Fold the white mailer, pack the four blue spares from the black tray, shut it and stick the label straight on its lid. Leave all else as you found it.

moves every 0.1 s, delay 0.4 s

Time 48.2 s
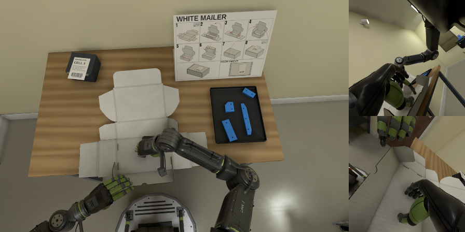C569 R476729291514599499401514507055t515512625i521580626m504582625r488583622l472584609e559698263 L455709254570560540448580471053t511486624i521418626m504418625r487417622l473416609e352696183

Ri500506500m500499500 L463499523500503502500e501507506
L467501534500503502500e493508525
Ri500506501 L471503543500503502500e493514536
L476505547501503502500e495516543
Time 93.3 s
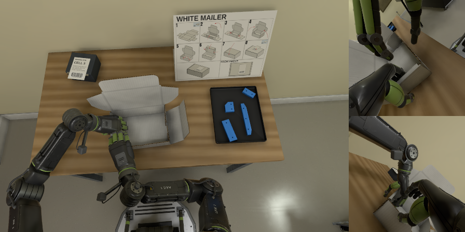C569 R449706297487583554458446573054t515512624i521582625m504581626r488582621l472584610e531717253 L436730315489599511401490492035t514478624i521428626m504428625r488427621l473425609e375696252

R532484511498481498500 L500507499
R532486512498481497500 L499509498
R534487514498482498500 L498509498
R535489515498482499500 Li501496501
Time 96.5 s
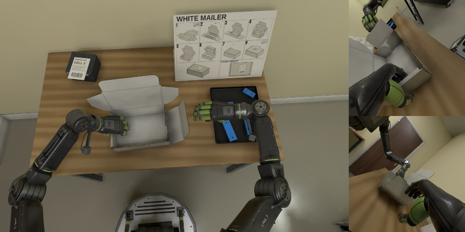C569 R528712326435575511424436489055t515512624i521582625m504581626r488583621l472584610e579689253 L438730314487599509401488489035t514478624i521430626m504428625r488427621l473425609e376696253

R458495494e495504502
R460497494501500499500 Li501483501
R464502494501500496500
R467506495501500494500i499500500
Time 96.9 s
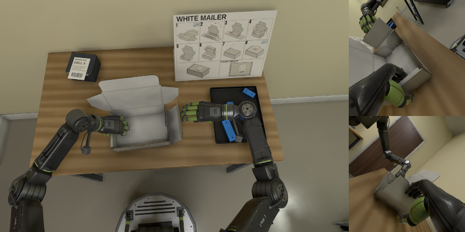C569 R512710324435575511424436489055t515512624i521582625m504581626r488583621l472584610e578692252 L438731314487599509401488489035t514478624i521429625m504428625r488427621l473425609e376696253

R473510496502500489500
R478511498502499485500 Li501482501
R484511500501498484500
R488511502500497483500
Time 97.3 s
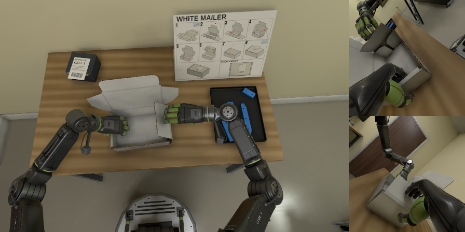C569 R496710322439578512421440489055t515512624i521582625m504581626r488583621l472584610e575694254 L438731314487599509401488489035t514478624i521429625m504428625r488427621l473425609e376696253

R492511504499495483500i501500500
R494511506499494483500
R495510506501494484500e484485520
R496510505502495484500
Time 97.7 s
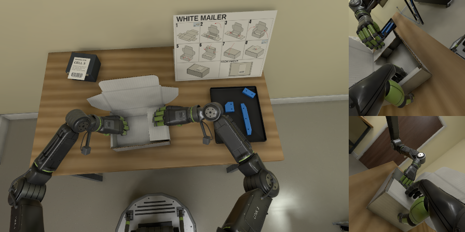C569 R488716321457589512410458486055t515512624i520582625m504581626r488583621l472584610e571691259 L437731314487599509401488489035t514478624i521428625m504428625r488427621l473425609e376696253

R498506503502497490500
hold
hold
R501503501501499498500t499505500m500495500r500495500l500497500
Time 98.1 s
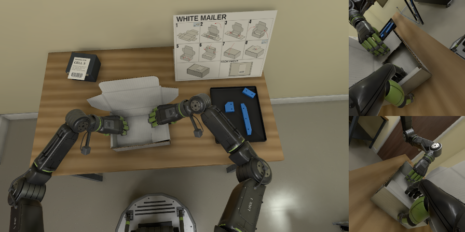C569 R486720323479597510404482478055t515512624i521582625m504582626r488583621l472584610e565686268 L437731314487599509401488489035t514478624i521428625m504428625r488427621l473425609e376696253

R502505502501499497500
R502506502501499496500t500505500m500499500r500495500l500497499
R502506502501498496500t500506499i500496500m500498499r500496500l500496499 Li500482500
R502506501501498496500
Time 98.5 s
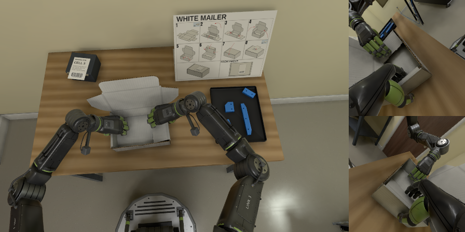C569 R486722324485598510404488476055t516512624i521583625m504582626r488583621l472584610e562684270 L437731314487599509401488489035t514478624i521428625m504428625r488427621l473425609e376696253

R503506501501499496500t500506500i500495500m500497500r500497500l500497500
R503505501t500505500i499495500m500497500r500497500l500497500 Li501483501
R503504500501500498500i499495500m500497500
R503504500t500504500i500494500m500497500r500497500l500497500 Li501483502
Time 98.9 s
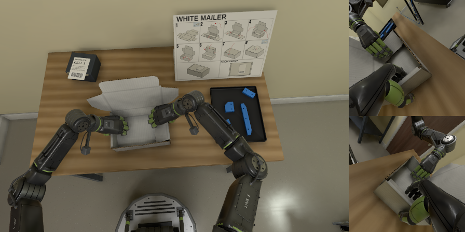C569 R487724325491599511404494473048t515517624i521581625m504579625r488576621l472578609e561683271 L437731314487599509401488489036t514478624i521428625m504428625r488427621l473425609e376696253

R503503500501500498500t500504500m500497500r500497500l500497500
R503503500t500504500i500495500m500497500r500497500l500497500
R503502500t500505499i500495500m500497500r500497500l500497500
R504502500t500506499i500495500m500497500r500497500l500497500
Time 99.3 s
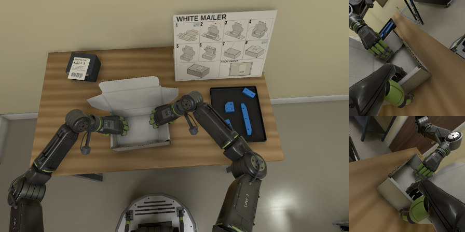C569 R488726325495599513404498473040t515521624i521577625m504575625r488573621l472575609e560683272 L437731314487599509401488489036t514478624i521427624m504428625r488427621l473425609e376696253

Rt500507498i500494499m500496499r500497500l500497500
R503500499t501507499i500493499r500497500l500497500
R503500499t501507499i500493499m500496500
R503500500t501507499i500493499m500497500r500498500l501498500
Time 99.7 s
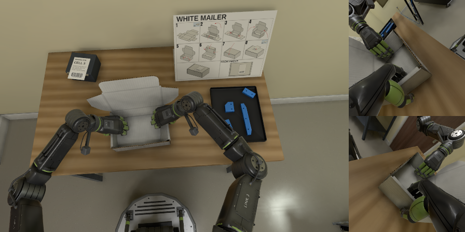C569 R489727325496599513404500473032t515526624i521573625m504572625r488569621l472571609e561683272 L437731314487599509401488489036t514478624i521427625m504428625r488427621l473425609e376696253

R504501500t501508498i499491498m500495499r500498500l501498500
R505501499t501509498i499489498m500494499r500498500l500498500 Li501483502
Rt502510498r500498500l500498500
R503501500t502511497i500489498m500494499 Li501485501
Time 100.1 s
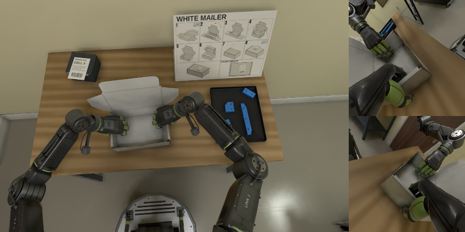C569 R490728325496599513404500473025t515530623i521572625m504569625r488566621l472568609e561683271 L437731314487599509401488489036t514478624i521427625m504428625r488427621l473425609e376696253

Rt502514496i500488497m500494498r500498500l500498500
Rt502516495 Li501487500
Rt502517495i500487497m501494498 Li501489500
Rt502518494r500498499 Li501490500
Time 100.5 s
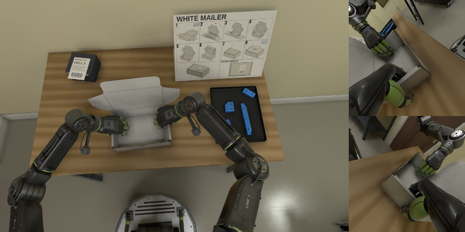C569 R491728325496599513404500473023t515530624i521570625m504567625r488564621l472566609e562683271 L437730314487599510401488489037t514478624i521425627m504428625r488427621l473425609e376696253

Rt502519494i499487497m500493498r500497499 L499509498i501491500
Rt502521493i499486496m500493498l500499500 Li501492501
hold
Rt502523492i500485496m500493498 Li501493501
Rt503524491 Li501494501
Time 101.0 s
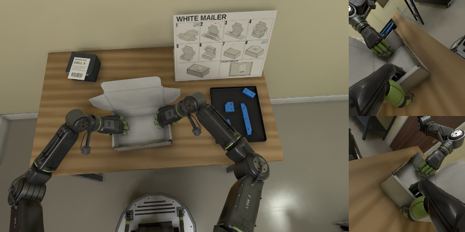C569 R491728325496599513404500473022t515531624i521569625m504566625r488563621l472564609e562683271 L438730314487599510401488489038t514478624i521424626m504428625r488427621l473425609e376696253

Rt503525490i500484495m500492497 Li501495501
hold
Rt503526490i499483495m501492497 Li501496501
hold
